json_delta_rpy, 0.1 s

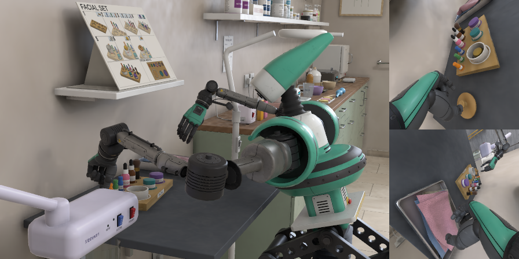R 605 -322 907, 44 -11 -89, -11 98 -18, 36, tips 15 21 124, 21 72 125, 4 73 125, -12 72 122, -27 75 109. L 602 327 860, 14 12 -98, -64 77 0, 25, tips 15 -20 124, 15 -74 125, 6 -44 75, -10 -40 66, -21 -39 60. Base. Camera -240 1652 1343, 38 -91 -18, -92 -39 2

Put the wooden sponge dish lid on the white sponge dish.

{"left": {"position": {"x": 2.0, "y": 2.9, "z": -3.9}, "grip": 0.27}}
